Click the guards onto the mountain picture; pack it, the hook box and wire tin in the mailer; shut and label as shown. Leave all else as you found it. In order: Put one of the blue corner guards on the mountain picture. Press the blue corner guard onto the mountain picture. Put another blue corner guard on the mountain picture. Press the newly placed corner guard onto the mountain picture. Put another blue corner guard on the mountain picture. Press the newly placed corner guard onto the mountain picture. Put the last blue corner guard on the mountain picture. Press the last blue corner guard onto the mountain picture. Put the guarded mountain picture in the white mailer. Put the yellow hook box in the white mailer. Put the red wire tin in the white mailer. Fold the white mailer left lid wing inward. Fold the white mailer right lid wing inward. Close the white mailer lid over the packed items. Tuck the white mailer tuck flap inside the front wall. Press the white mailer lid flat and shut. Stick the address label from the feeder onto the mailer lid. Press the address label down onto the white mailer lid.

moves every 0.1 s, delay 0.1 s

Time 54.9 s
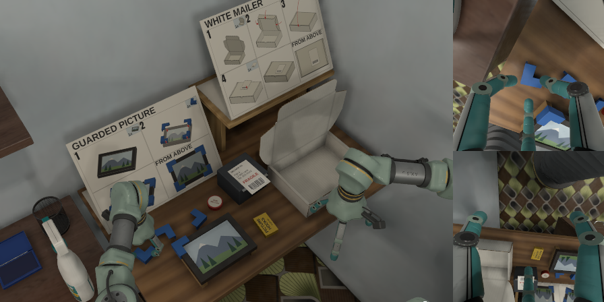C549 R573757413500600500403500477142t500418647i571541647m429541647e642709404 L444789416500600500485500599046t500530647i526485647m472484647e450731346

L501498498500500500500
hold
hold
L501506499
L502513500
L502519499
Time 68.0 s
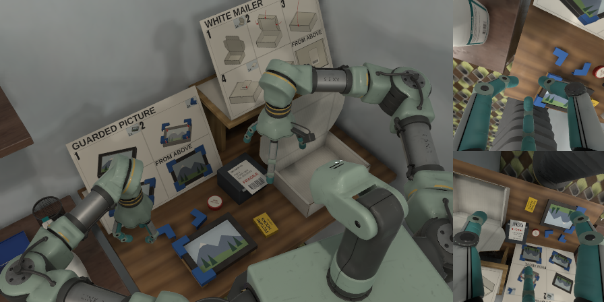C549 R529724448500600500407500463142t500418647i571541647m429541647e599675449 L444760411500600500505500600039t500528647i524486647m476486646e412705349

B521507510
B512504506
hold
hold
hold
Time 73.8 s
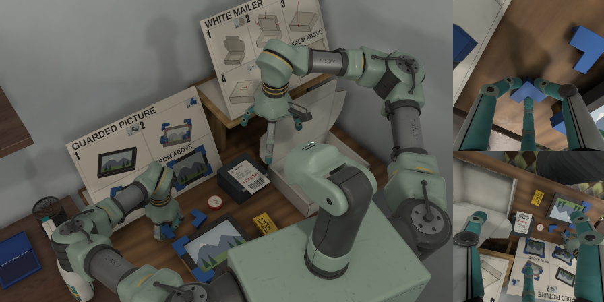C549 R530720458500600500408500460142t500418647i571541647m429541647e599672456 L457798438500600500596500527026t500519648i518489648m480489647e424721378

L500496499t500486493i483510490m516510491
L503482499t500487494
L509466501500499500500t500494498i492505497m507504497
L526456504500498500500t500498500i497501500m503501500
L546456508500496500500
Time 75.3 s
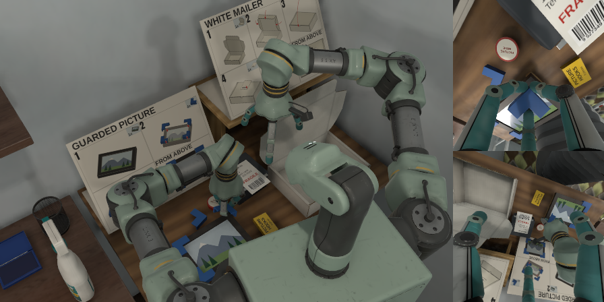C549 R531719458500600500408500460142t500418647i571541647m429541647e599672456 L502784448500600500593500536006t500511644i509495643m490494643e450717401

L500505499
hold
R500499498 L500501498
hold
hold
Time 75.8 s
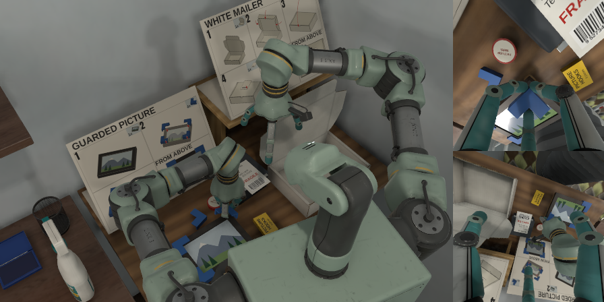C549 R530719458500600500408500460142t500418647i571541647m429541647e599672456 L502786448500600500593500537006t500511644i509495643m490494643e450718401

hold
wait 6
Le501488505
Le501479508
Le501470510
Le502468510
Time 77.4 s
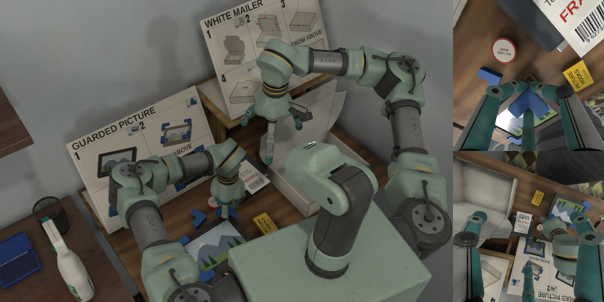C549 R530719458500600500408500460142t500418647i571541647m429541647e599672456 L502786447500600500593500537006t500511644i508495644m489494643e451706405

hold
hold
L485498496
L469498493
L454499491i495503497
L446499489
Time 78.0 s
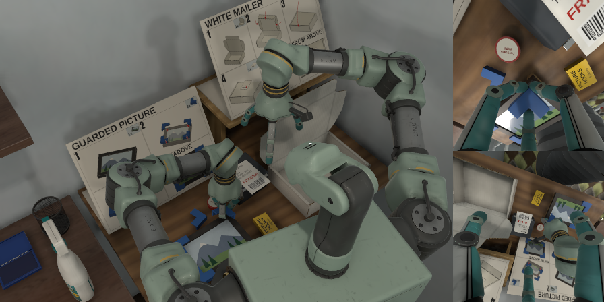C549 R530719458500600500408500460142t500418647i571541647m429541647e599672456 L499786447500600501593500537006t500511644i508495644m489494643e448705403

L443499489
L443499489
L443499489
L443501489
L444506490
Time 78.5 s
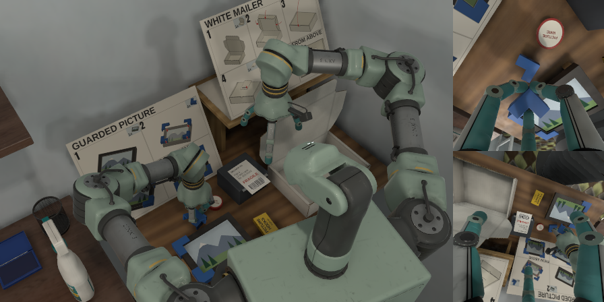C549 R530719458500600500408500460142t500418647i571541647m429541647e599672456 L477786443500600501593500537006t500511644i508495644m489494643e433703394

L448513490
L459523492
L471530494
L484529496
L493522497i494502497
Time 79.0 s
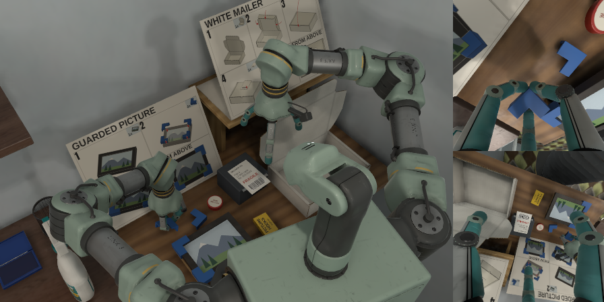C549 R530719458500600500408500460142t500418647i571541647m429541647e599672456 L459792440500600500593500537006t500511644i508495644m489494643e424705385

L498514499m505502498
L500508499
L501504499
hold
hold
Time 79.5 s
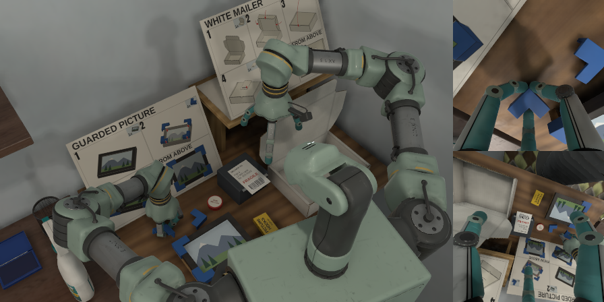C549 R530719458500600500408500460142t500418647i571541647m429541647e599672456 L457799440500600500593500537006t500511644i508495644m489494643e425709384

Li494503497
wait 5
L501498499
hold
hold
L501499499t500498499i497502498m503501499
Lt500499500i499500500m501500500
Lt500502500i501499500m499499500
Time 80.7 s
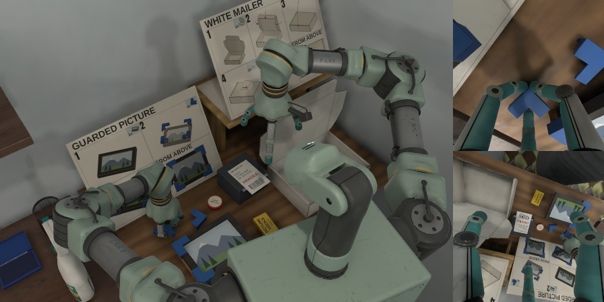C549 R530719458500600500408500460142t500418647i571541647m429541647e599672456 L457799440500600500593500537006t500511645i509495644m489494643e425709385

Lt500503500i502498500m497499500
Lt500504500i503498500m496498500
Lt500509501i509495501m491495501
Lt500516501i515492502m486491502
Lt500514501i514493502m487492502
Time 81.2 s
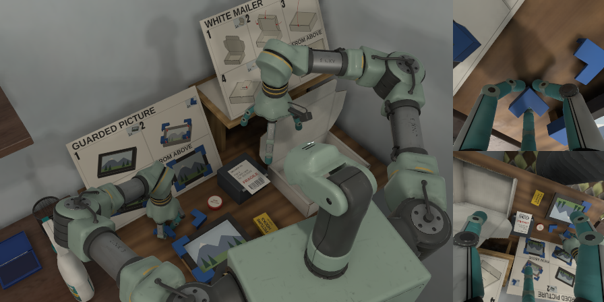C549 R530719458500600500408500460142t500418647i571541647m429541647e599672456 L457800440500600500593500537021t500519645i515491645m483491644e425709385

Lt500509501m491494502
Lt500506501i505497501m495497501
Lt500504501
L500499498t500503501m497499501
Li502499501m497499501
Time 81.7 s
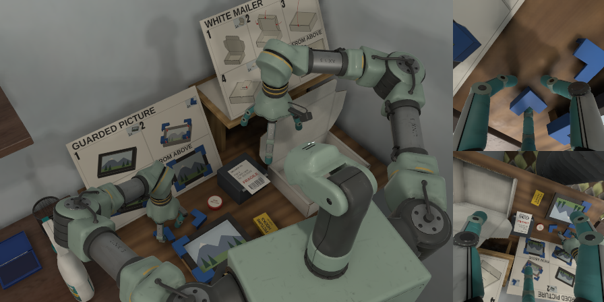C549 R530719458500600500408500460142t500418647i571541647m429541647e599672456 L457799440500600501593500537047t500532647i526485646m472484646e425709385

L500499497
L500499496t500501500i501499500
L500499495m498499501
L499499494t500499500
L499499494
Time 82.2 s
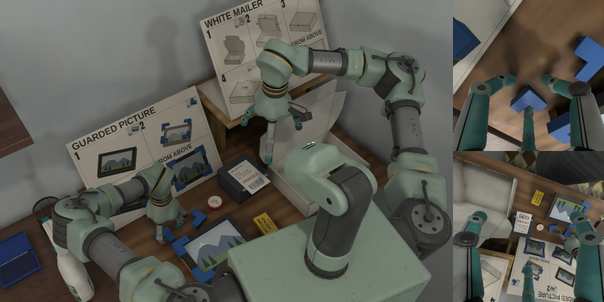C549 R530719458500600500408500460142t500418647i571541647m429541647e599672456 L457799439500600500593500537050t500533647i527484647m471484647e425709384

L499499494m498498501
L499499493
L499499493m498498500
L499499493
L499499494
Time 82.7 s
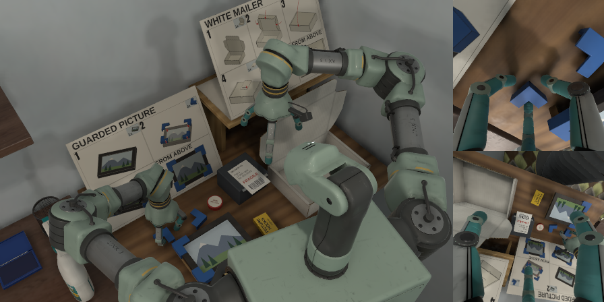C549 R530719458500600500408500460142t500418647i571541647m429541647e599672456 L457799437500600500593500537050t500532647i528484647m470483647e423709383

L500499495
L500499495
L500499496
hold
Lm500500501
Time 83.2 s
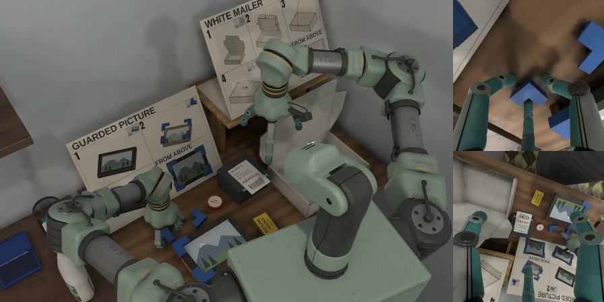C549 R530719458500600500408500460142t500418647i571541647m429541647e599672456 L456799435500600500593500537050t500532647i528484647m470482647e422709382

L500499498
Lm500501500
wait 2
L501499499500500500500
hold
Lt500499499
L500497499
L500495498500501500500
L500493498500502500500m501500500
L500493498m502501500
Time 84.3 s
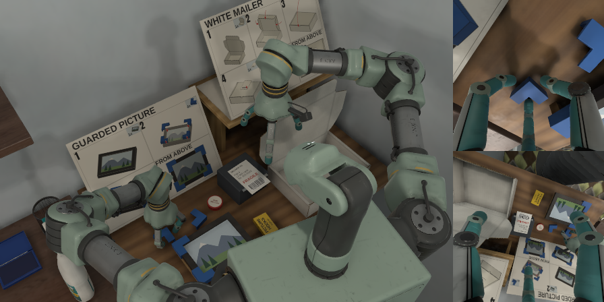C549 R530719458500600500408500460142t500418647i571541647m429541647e599672456 L456799435500600500593500536049t500531646i528484647m470483647e422709382

hold
Lm502501500
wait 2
Lt500496500i496503500m504502500
hold
Li496503500m504502500
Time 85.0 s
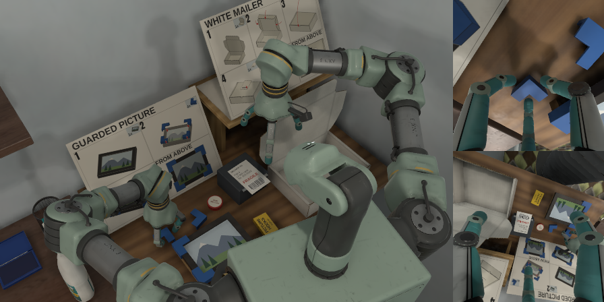C549 R530719458500600500408500460142t500418647i571541647m429541647e599672456 L456798435500600500594500535046t500530646i527484647m473485646e422708381

Lt500496500i496503500m504502500
Li496502500m504502500
Lt500496500i496502500m504502500
Lt500496501i495502500m504503500
Li496502500m504503500
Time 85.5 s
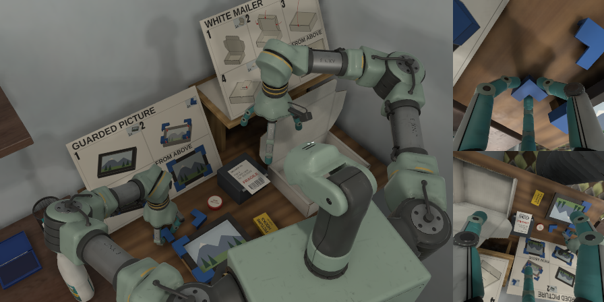C549 R530719458500600500408500460142t500418647i571541647m429541647e599672456 L456798435500600500594500535032t500524646i521488647m479488647e422708381

Lt500496500i496503500m504503500
Lt500498499i497502499m503502499
Lt500494497i491505496m508505496
Lt500489495i486508492m514508492
L502490499t500488495i485508492m515508492
L505473500
L517459504t500489495
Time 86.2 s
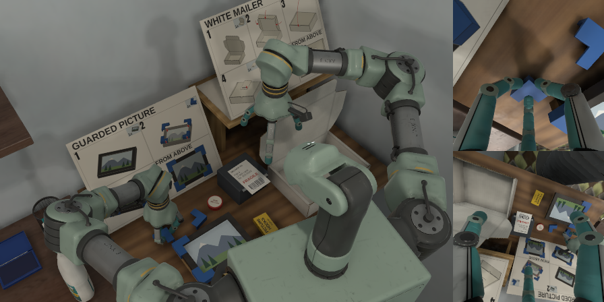C549 R530719458500600500408500460142t500418647i571541647m429541647e599672456 L456797435500600500594500535024t500520646i517491646m482490646e422707381

L537454509t500489495i485507492m515509492
L557461514
L572475517500499500500
L579487519t500488495
L582494520
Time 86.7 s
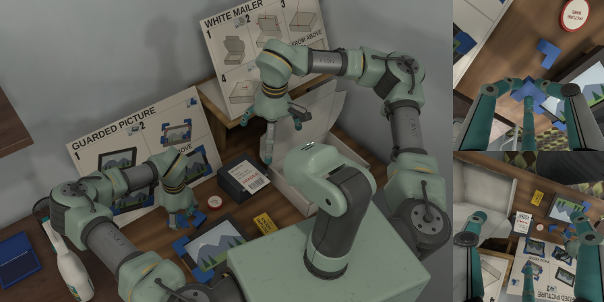C549 R530719458500600500408500460142t500418647i571541647m429541647e599672456 L470783439500600500594500535024t500520646i517491646m482490646e427700389

L577497519500499500500
L568498516e553510532
L550501511e541510522
L530505506e526511512
L513507502e513509505
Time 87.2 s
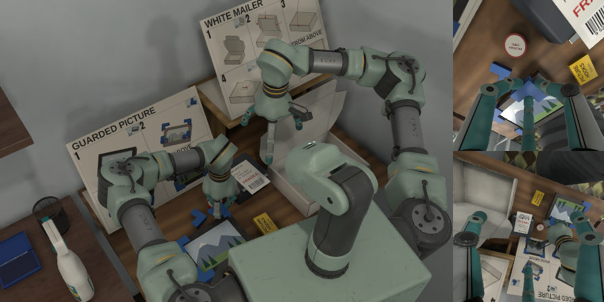C549 R530720458500600500408500460142t500418647i571541647m429541647e599672456 L499782447500600500593500536024t500520646i517491646m482490646e447702404

L504507500e507509502
L500506499
hold
L500502498
hold
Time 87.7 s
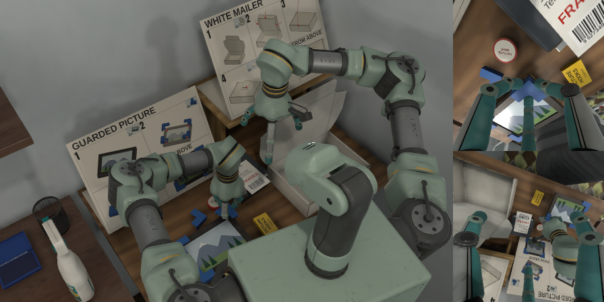C549 R530719458500600500408500460142t500418647i571541647m429541647e599672456 L502785448500600500593500536024t500520646i517491646m482490646e451705405

L500500498
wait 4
L499499498
Li485506493
hold
hold
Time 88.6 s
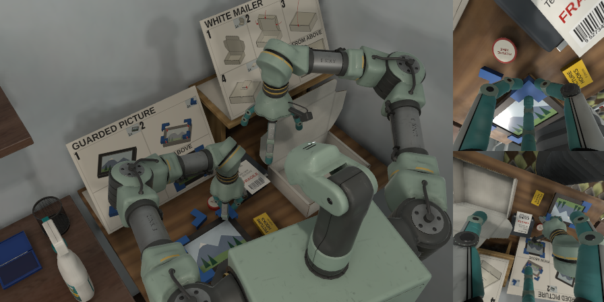C549 R530719458500600500408500460142t500418647i571541647m429541647e599672456 L502786448500600500593500536024t500520646i517490646m482490646e451705405

L499503499500499500500
L500507499500498500500
L500508499
L500507498
L499504496
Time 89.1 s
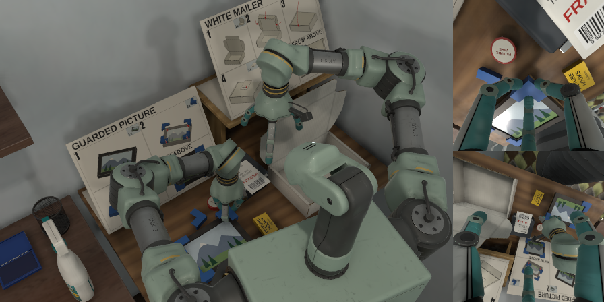C549 R530719458500600500408500460142t500418647i571541647m429541647e599672456 L502788448500600500593500538024t500520646i516490646m482490646e451706405

L499503494
L499501494
L499500495
hold
hold
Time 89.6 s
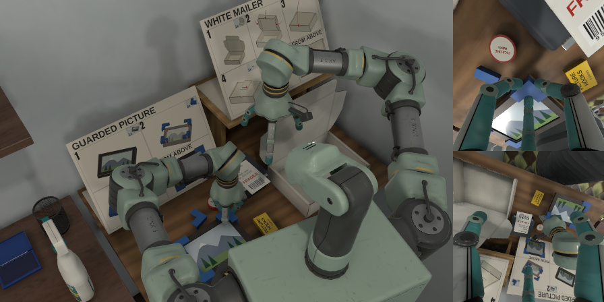C549 R530719458500600500408500460142t500418647i571541647m429541647e599672456 L502789447500600500593500538024t500520646i517490646m482490646e450707404

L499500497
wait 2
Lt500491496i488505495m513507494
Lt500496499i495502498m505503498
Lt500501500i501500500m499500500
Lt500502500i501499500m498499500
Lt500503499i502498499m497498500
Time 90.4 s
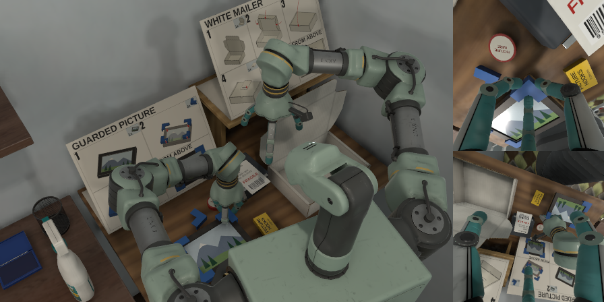C549 R530719458500600500408500460142t500418647i571541647m429541647e599672456 L502789446500600500593500538026t500521647i518490647m482490646e450707404

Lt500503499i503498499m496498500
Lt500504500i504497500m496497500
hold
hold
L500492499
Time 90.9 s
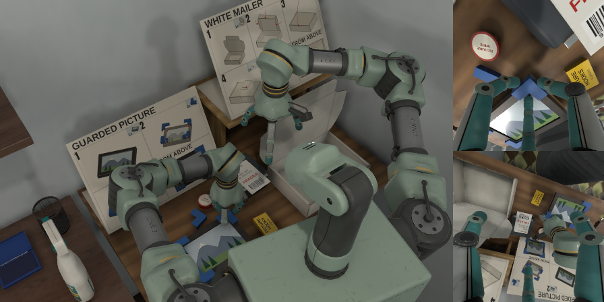C549 R530719458500600500408500460142t500418647i571541647m429541647e599672456 L502789446500600500592500538036t500526646i522487646m477487646e450708404

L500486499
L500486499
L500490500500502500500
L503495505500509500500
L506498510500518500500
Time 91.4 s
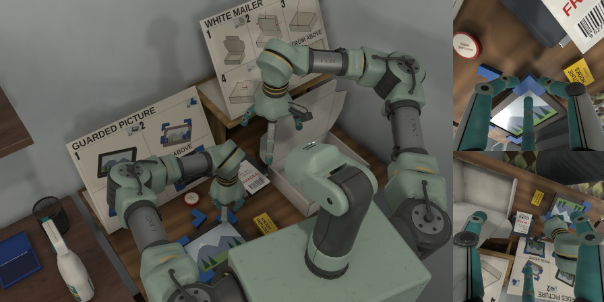C549 R530719458500600500408500460142t500418647i571541647m429541647e599672456 L502786446500600500593500538038t500527646i523487646m476486646e450705404

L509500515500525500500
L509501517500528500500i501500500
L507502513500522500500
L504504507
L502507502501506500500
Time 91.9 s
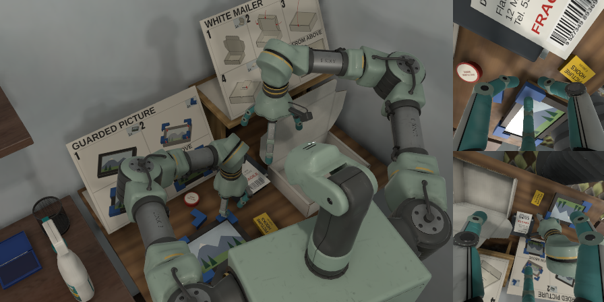C549 R530719458500600500408500460142t500418647i571541647m429541647e599672456 L505786452500600500600500510038t500527646i523487646m476486646e456704407

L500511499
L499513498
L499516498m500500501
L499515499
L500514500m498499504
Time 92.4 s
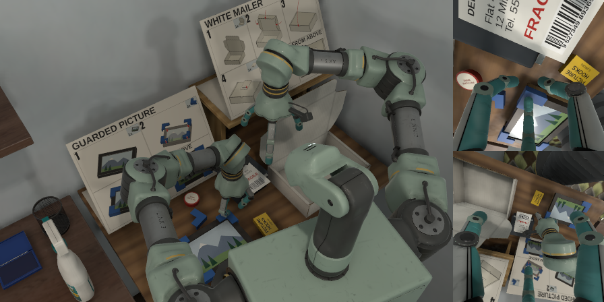C549 R530719457500600500408500460142t500418647i571541647m429541647e599672456 L505789452499600500600501505037t500527646i524487646m478487644e457705408

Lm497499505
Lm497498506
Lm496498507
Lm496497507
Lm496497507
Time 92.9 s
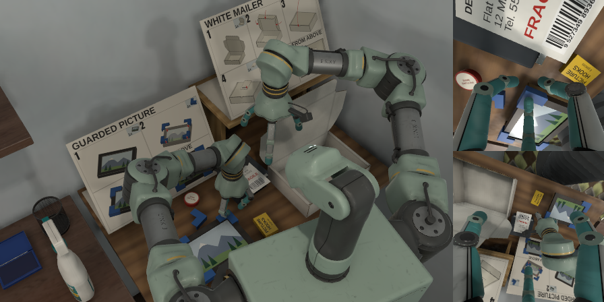C549 R530719457500600500408500460142t500418647i571541647m429541647e599672456 L505789452499600499600501504037t500527646i524487646m478488643e458705408

Lm496497507
L498512499t500504500i503498500m492495507
L489502498501501500500m491494507
L476491497500502501500m490494507
L453489494499503503500m490492506
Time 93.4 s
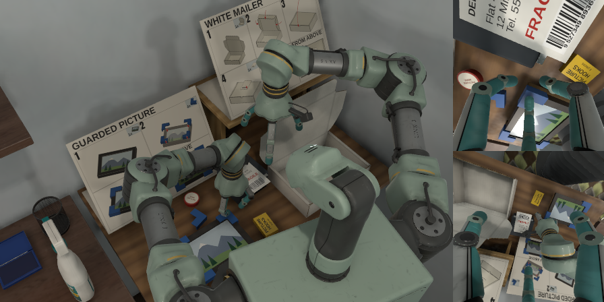C549 R530719458500600500408500460142t500418647i571541647m429541647e599672456 L504788453499600499600501504041t500530646i526485646m477490646e458705408

L431490491498505505500m490489505
L425494489498505505500m494493501
L431498489497505505500m503501497
L453503492m506504495
L475507495498502503500
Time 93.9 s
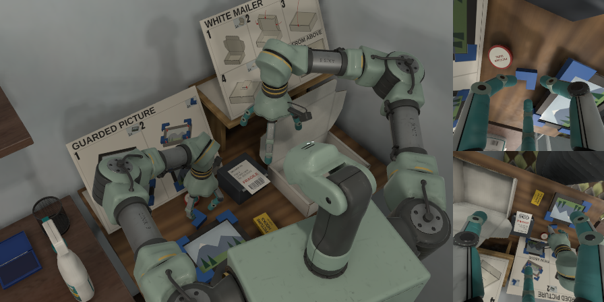C549 R530719458500600500408500460142t500418647i571541647m429541647e599672456 L480786450493600496600507498049t500531646i527485646m469481650e445699403

L490508498
L498508500
L500506499
L500504498
hold
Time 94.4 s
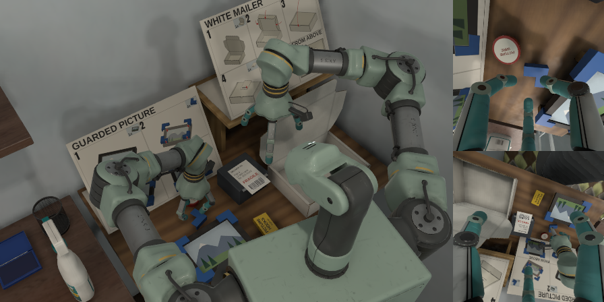C549 R530719458500600500408500460142t500418647i571541647m429541647e599672456 L476789449490599494599509496046t500531646i527485646m473484647e443700401

hold
hold
L500499499
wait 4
L500504499
L500509500
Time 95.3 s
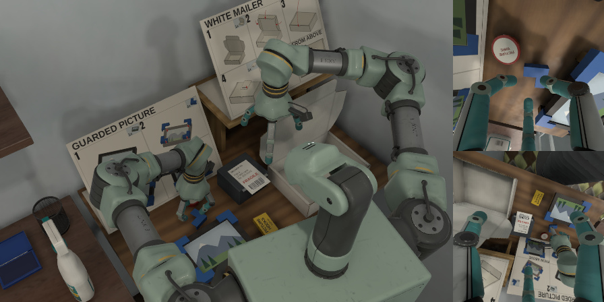C549 R530719458500600500408500460142t500418647i571541647m429541647e599672456 L476790449490599494599509496046t500531646i527485646m473484647e443701401

L500512500
L500511500
L500509499
L498507498
L492504497
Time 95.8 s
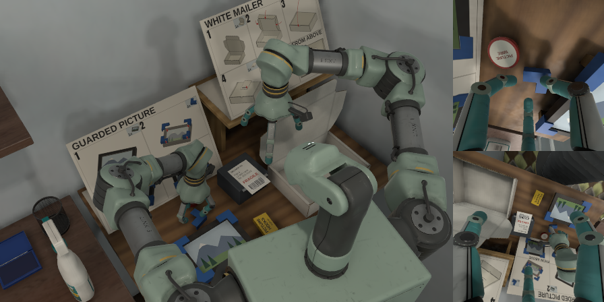C549 R530719458500600500408500460142t500418647i571541647m429541647e599672456 L476794450490599494599509496046t500530646i527485646m473484647e444704402

L483503497t500501501
L475503496
L471503496
L470503495
L471503495500500501500t500499501
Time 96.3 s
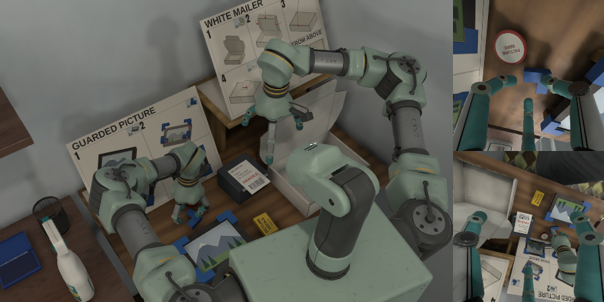C549 R531719458500600500408500460142t500418647i571541647m429541647e599672456 L471794449492600495600508496046t500531646i527485646m473484647e441704400

L478503495
L486502496
L493498497t500498500
L496491497t500498500
L498481498
